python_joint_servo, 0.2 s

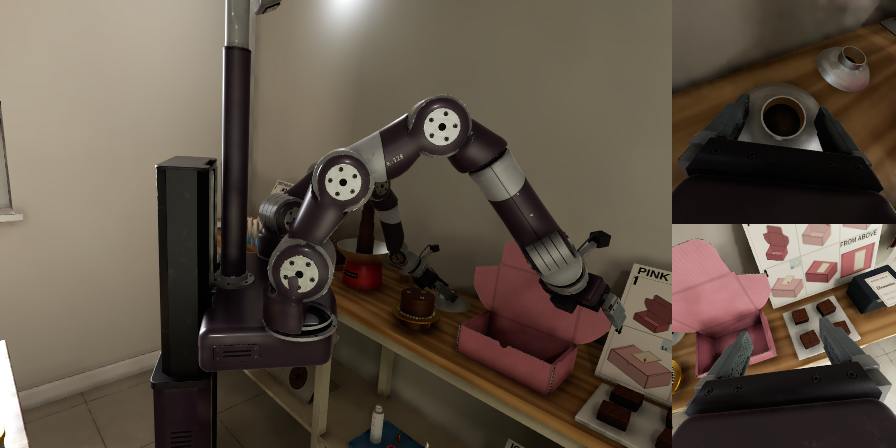R joints 15 21 23 95 104 28 53, 615 -232 244, 76 26 -60, 33 -94 0, 94. L joints 24 54 29 72 -50 -37 -157, 641 334 38, 81 -15 -57, -17 -99 1, 92. Torso joints 738. Base. Camera -36 -832 543, 22 95 -23, 98 -21 7
right.servo_j([0.262, 0.367, 0.402, 1.653, 1.808, 0.483, 0.919])
right.gripper.move(0.094)
left.servo_j([0.420, 0.951, 0.504, 1.257, -0.878, -0.647, -2.734])
left.gripper.move(0.092)
torso.move(0.738)
base.move(0.000, 0.000, 0.000)

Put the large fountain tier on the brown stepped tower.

left.servo_j([0.419, 0.948, 0.510, 1.257, -0.866, -0.655, -2.746])
left.gripper.move(0.052)
